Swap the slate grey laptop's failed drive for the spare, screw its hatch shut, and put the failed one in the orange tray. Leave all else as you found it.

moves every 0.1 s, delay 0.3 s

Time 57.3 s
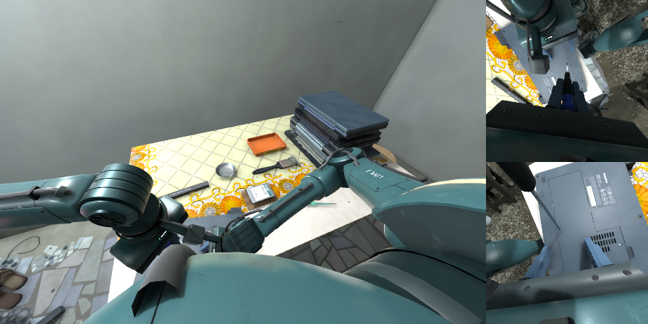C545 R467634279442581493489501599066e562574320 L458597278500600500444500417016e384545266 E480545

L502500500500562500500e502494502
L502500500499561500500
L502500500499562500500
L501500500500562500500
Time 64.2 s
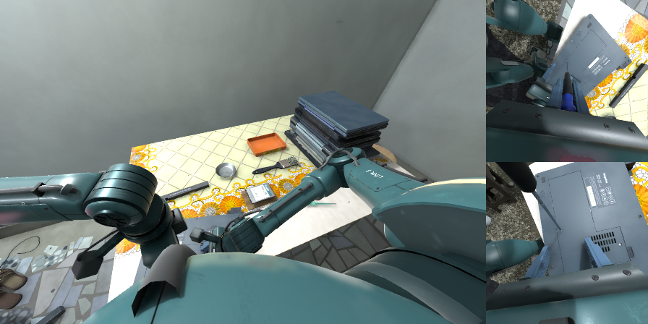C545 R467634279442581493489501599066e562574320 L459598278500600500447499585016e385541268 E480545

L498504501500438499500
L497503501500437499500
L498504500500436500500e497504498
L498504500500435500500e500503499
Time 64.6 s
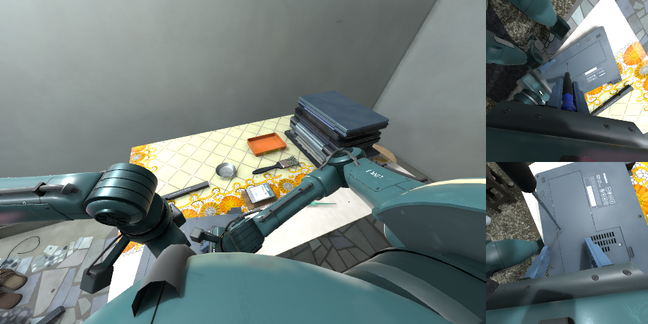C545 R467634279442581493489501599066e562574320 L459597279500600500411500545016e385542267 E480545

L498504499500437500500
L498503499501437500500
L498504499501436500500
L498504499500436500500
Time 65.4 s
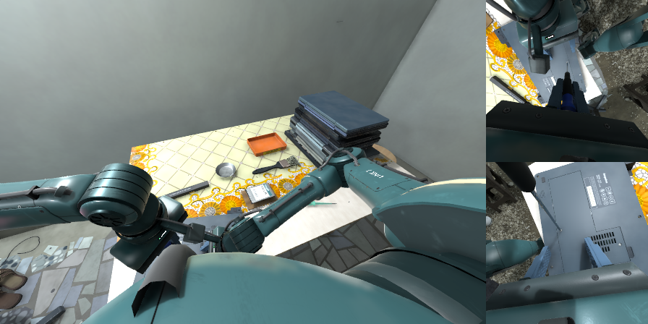C545 R467634279442581493489501599066e562574320 L458597278500600500467500406016e384545266 E480545

L500504498500436500500
L501504499500436500500
L501504499500436500500
L501504500500437500500
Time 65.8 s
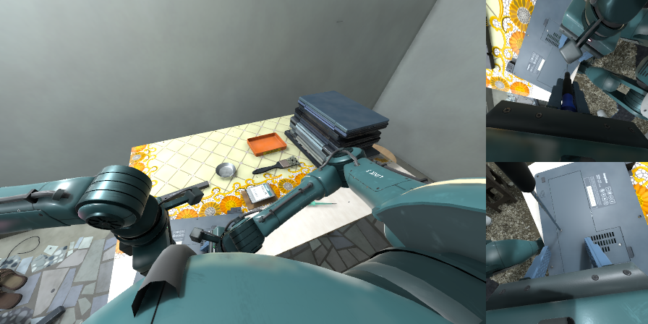C545 R467634279442581493489501599066e562574320 L458597277500600500561500421016e384548266 E480545

L501504500500437499500
L501504500500437499500
L501504501500438500500
L502504501500437500500e503505502
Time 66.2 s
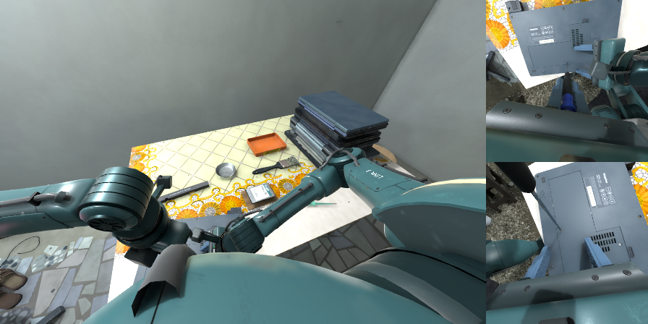C545 R467634279442581493489501599066e562574320 L459597277500600500599500488016e385550266 E480545

L501504501500437500500e503506501
L500503501500441499500
L500502501500466499500
L500500500500496500500
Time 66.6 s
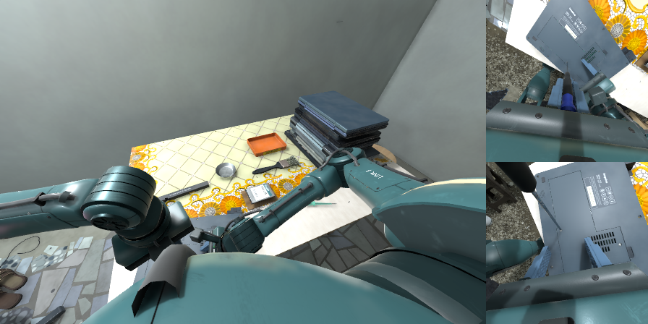C545 R467634279442581493489501599066e562574320 L459597277499600501563500577016e386553267 E480545

L500499500500527500500
L499500499499549500500
L498500499499559500500
L498500499500561500500
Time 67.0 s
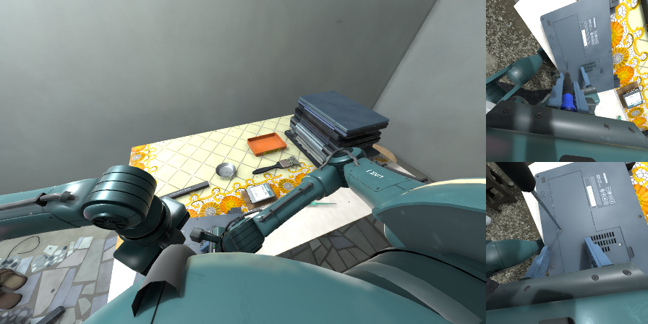C545 R467634279442581493489501599066e562574320 L459597277500600501552500585016e386554266 E480545

L498500499500562500500
L498500500500561501500e497492500
L498500501500561501500
L498500501500562500500
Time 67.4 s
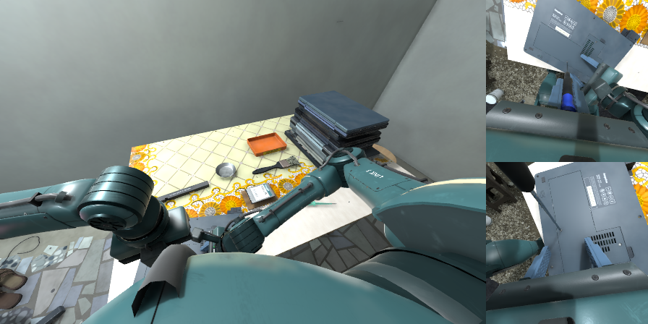C545 R467634279442581493489501599066e562574320 L459597277500600500597500526016e385552266 E480545

L498500501499562500500
L499500501499562501500
L499500501500562501500
L499500502500561500500e499492500
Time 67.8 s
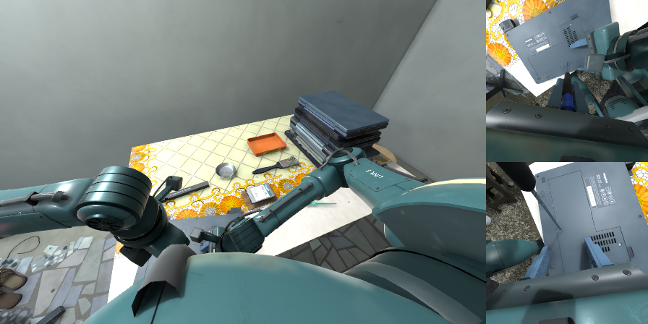C545 R467634279442581493489501599066e562574320 L458597277500600500575500434016e384549265 E480545

L499500502500561500500
L500500502500561500500
L501500502500562500500
L501500502500562500500
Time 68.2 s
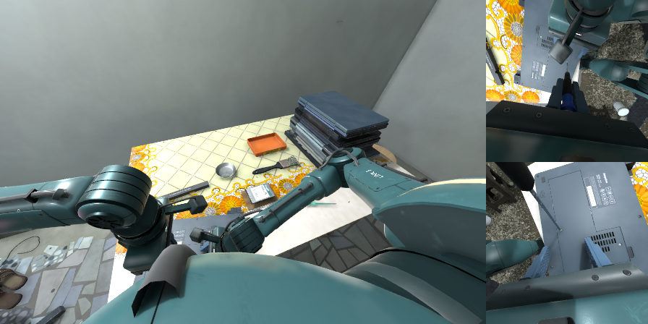C545 R467634279442581493489501599066e562574320 L458597278500600500507500400016e384547266 E480545

L501500502500563500500
L501500501500562501500
L502500500500562501500
L502500500500561500500
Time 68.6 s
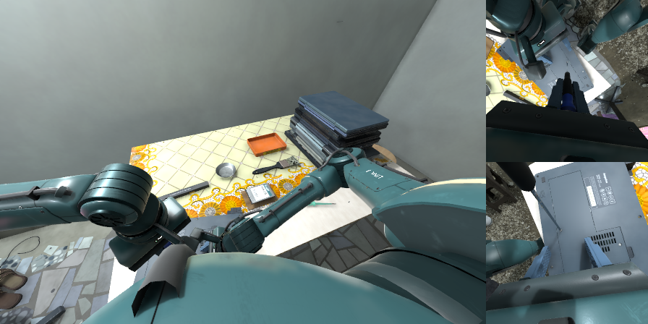C545 R467634279442581493489501599066e562574320 L458597278500600500420500440016e384545266 E480545

L501500500499561500500
L501500500499561500500e502492502
L502500500500561500500
L502500499500558500500
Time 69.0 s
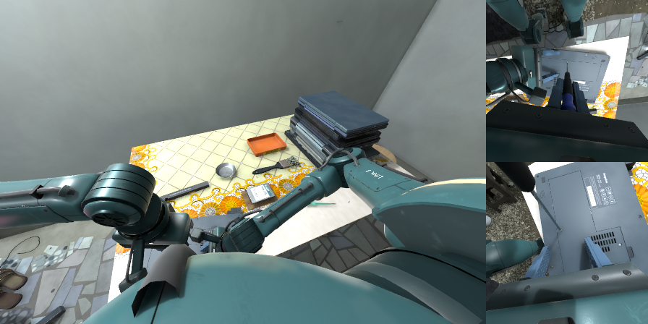C545 R467634279442581493489501599066e562574320 L459597278500600500403500524016e384544267 E480545

L501502499500537500500
L500504500500514500500
hold
L499504500500500500500
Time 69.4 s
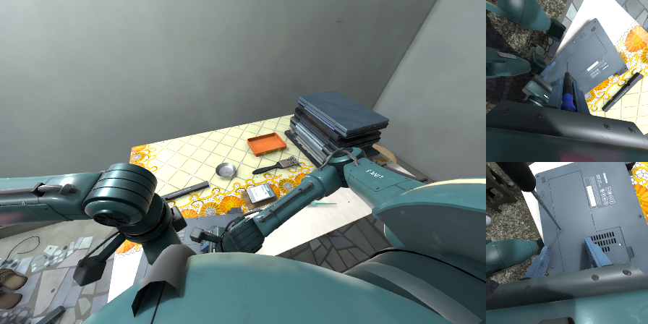C545 R467634279442581493489501599066e562574320 L459597278500600500445500584016e385542268 E480545

hold
hold
L499504501500475500500
L499504501500450500500
L498504501500437500500
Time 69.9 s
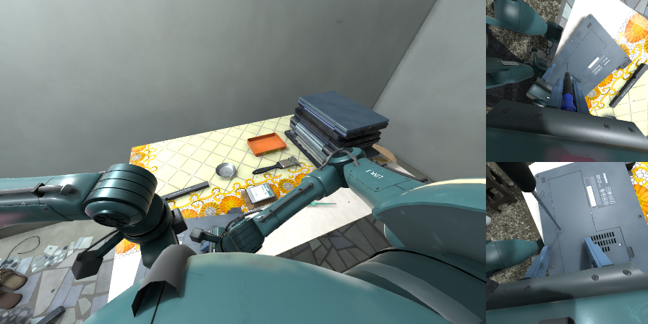C545 R467634279442581493489501599066e562574320 L459597278500600500447500585016e385542268 E480545

L498503501500436500500
L497504501500436499500
L497504500501436499500
L497504499501436500500e497504497
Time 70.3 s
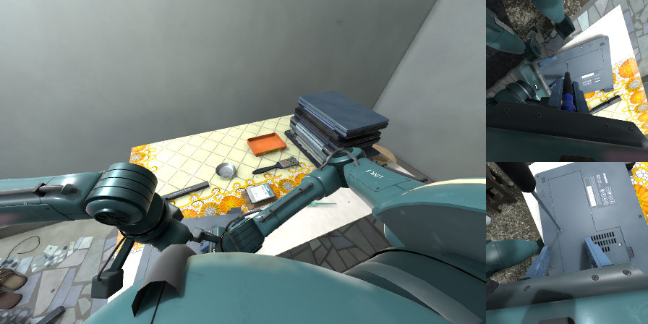C545 R467634279442581493489501599066e562574320 L459597279500600500403500524016e385544267 E480545

L498504499500437500500
L498504499500436500500
L499504499500437500500
L499504498500437500500
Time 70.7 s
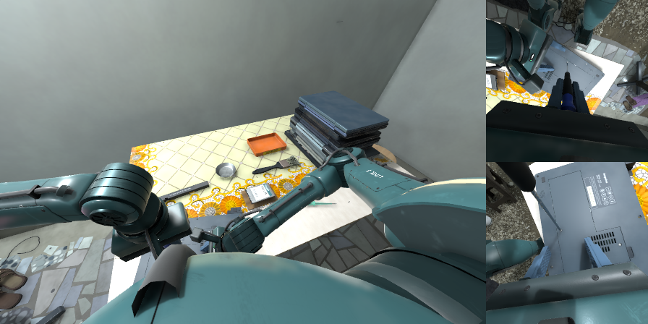C545 R467634279442581493489501599066e562574320 L458597278500600500421500439016e384545266 E480545

L499504498500437500500
L500504498500436500500
L500504498500437500500
L501504498500438500500
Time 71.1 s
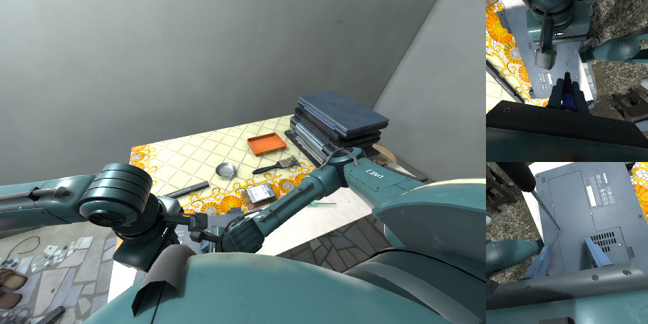C545 R467634279442581493489501599066e562574320 L458597278500600500499500400016e384548266 E480545

L501504499500437499500
L501504499500437499500e501506499
L501504500500437499500
L502504500500436500500
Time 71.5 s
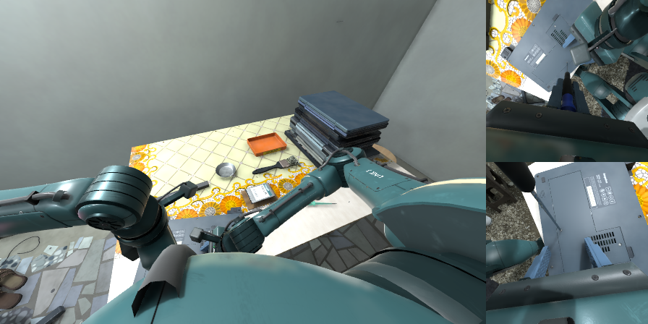C545 R467634279442581493489501599066e562574320 L458597277500600500570501429016e384550266 E480545

L502504500500437500500
L501504501500437499500
L501504501500437499500e500504499
L501504501500437499500e500494501
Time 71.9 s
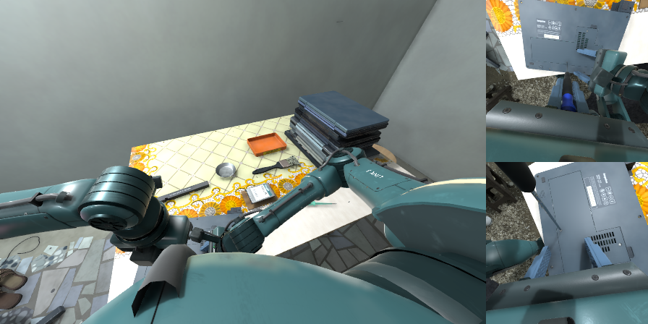C545 R467634279442581493489501599066e562574320 L459597277499600500598501521016e386553266 E480545

L501503501500442500500e500494502
L500502501500466500500
L500500500500495500500
L499499499500527500500
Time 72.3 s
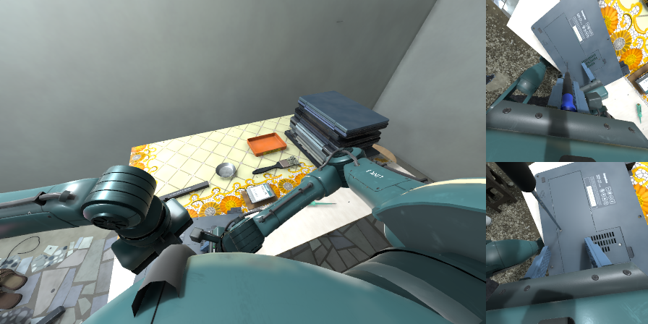C545 R467634279442581493489501599066e562574320 L459597277500600500555500584016e386552267 E480545

L499500499500549500500
L498500499499559500500
L498500499499561500500
L498500500500561500500
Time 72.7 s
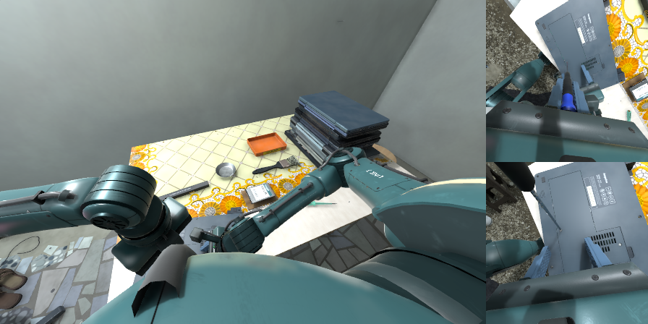C545 R467634279442581493489501599066e562574320 L459597277500600500561500579016e386551267 E480545

L498500500500561500500
L498500500500562501500e498491500
L498500500500561501500
L499500501500561500500
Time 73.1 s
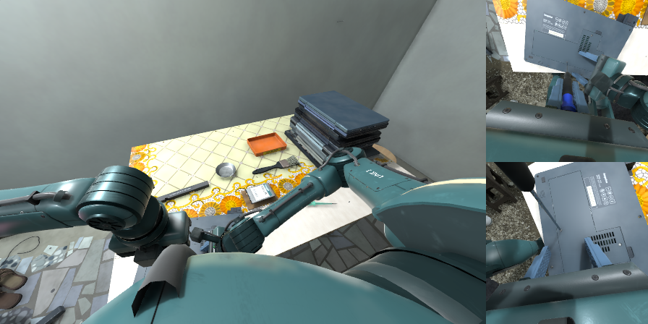C545 R467634279442581493489501599066e562574320 L459597277500600500600500505016e385550266 E480545

L499500501499562500500
L499500502499562501500
L499500502500562501500
L500500502500561500500
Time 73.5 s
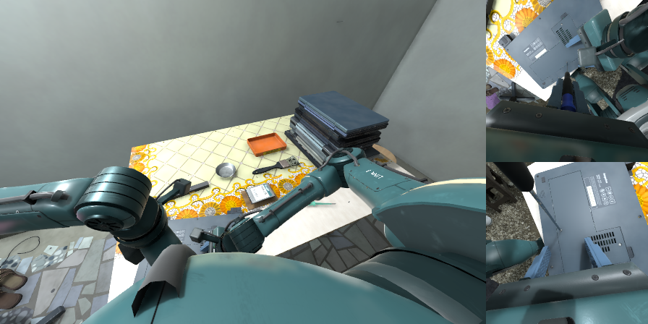C545 R467634279442581493489501599066e562574320 L458597277500600500559500419016e384547266 E480545

L500500502500561500500
L500500502500561500500e501493501
L501500502500562500500
L501500502500561500500
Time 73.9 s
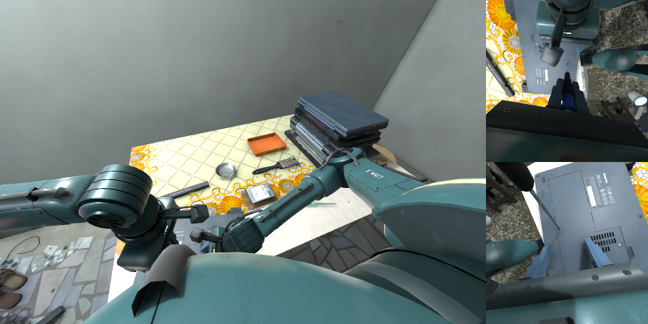C545 R467634279442581493489501599066e562574320 L458597278500600500486500401016e384546266 E480545

L501500501500562500500
L501500500500563500500
L502500500500562501500
L502500500500562501500
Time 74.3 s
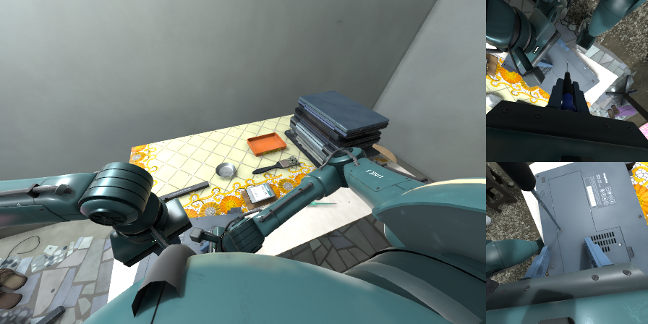C545 R467634279442581493489501599066e562574320 L458597279500600501409500458016e384543266 E480545

L501500500499562501500
L501500500499561500500e500492501
L501500500500558500500
L501502499500537500500
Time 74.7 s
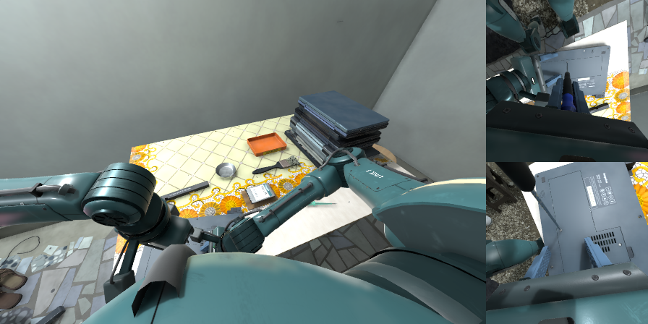C545 R467634279442581493489501599066e562574320 L459597278500600501406499534016e385542267 E480545

L500504499500516500500
hold
hold
L499504501500474500500
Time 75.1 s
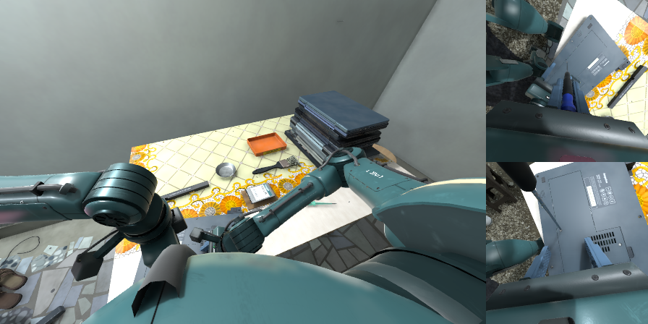C545 R467634279442581493489501599066e562574320 L459597278500600501446499584016e385540268 E480545

L499504501500449499500
L498504501500438499500
L498504500500437499500
L498504500500436499500
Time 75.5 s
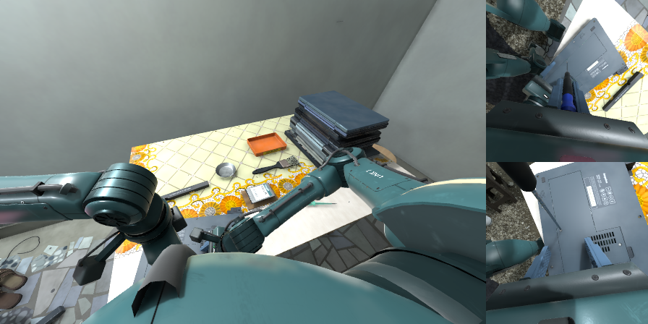C545 R467634279442581493489501599066e562574320 L459597279499600501429499571016e385540268 E480545

L498504500500437499500
L498504500500436499500
L498504499500436500500
L499504498500436500500
